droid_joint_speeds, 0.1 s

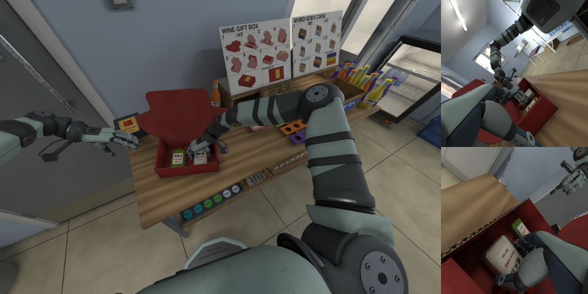R joints 113 25 47 94 16 -23 -90, 506 -38 824, 1 0 -100, 15 99 0, 54, tips 12 6 104, 18 73 105, 3 73 106, -10 73 102. L joints 122 45 40 75 5 -75 -108, 516 216 955, -5 -34 -94, 16 92 -35, 81, tips 13 11 103, 18 -89 104, 3 -90 105, -10 -90 102. Torso joints 640. Base. Camera 127 -20 1366, 59 -17 -79, -28 -96 0

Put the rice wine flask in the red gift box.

[0.07, 0.01, 0.02, 0.03, 0.03, -0.03, 0.04, 0.32, 0.000, -0.014, -0.001, 0.000, 0.000, 0.000, 0.000, 0.000, 0.000, 0.000, 0.000, 0.000, 0.01, 0.01, -0.01, 0.01, 0.00, 0.00, 0.00, 0.00, 0.000, 0.000, 0.000, 0.000, 0.000, 0.000, 0.000, 0.000, 0.000, 0.000, 0.000, 0.000, 0.001, 0.000, 0.000, 0.00]
